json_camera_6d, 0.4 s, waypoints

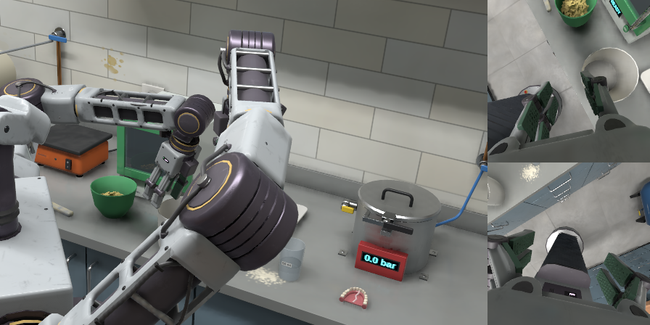R -9 34 1191, -8 91 41, 35 42 -84, 112. L -189 69 1593, -37 73 57, 60 -28 75, 53. Camera 929, 8 -91 -42
{"right": {"position": [-0.009, 0.034, 1.191], "rotation": [0.934, -0.076, 0.350, 0.349, 0.416, -0.840], "gripper": 0.112}, "left": {"position": [-0.189, 0.069, 1.593], "rotation": [-0.710, -0.617, 0.339, 0.602, -0.281, 0.747], "gripper": 0.053}}

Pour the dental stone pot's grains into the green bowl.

{"right": {"position": [-0.009, 0.034, 1.191], "rotation": [0.934, -0.077, 0.350, 0.349, 0.416, -0.840], "gripper": 0.112}, "left": {"position": [-0.190, 0.070, 1.589], "rotation": [-0.714, -0.608, 0.346, 0.599, -0.276, 0.751], "gripper": 0.053}}
